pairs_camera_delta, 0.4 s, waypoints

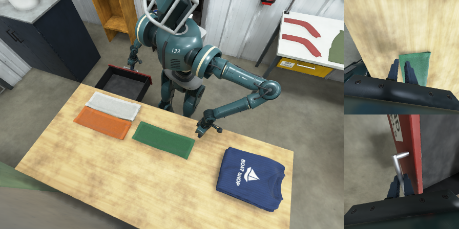R -376 -423 1603, -25 63 74, -35 65 -67, 12. L 180 129 1075, -9 57 81, -65 58 -48, 17. Base. Camera 1936, -3 -47 -88

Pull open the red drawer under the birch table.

R: position x=+4 y=-11 z=+9 rotation rx=+1.2 ry=+0.6 rz=+0.2 grip=-12 | L: position x=+0 y=-1 z=+0 | base forward=+0 left=+0 turn_left=+0.0
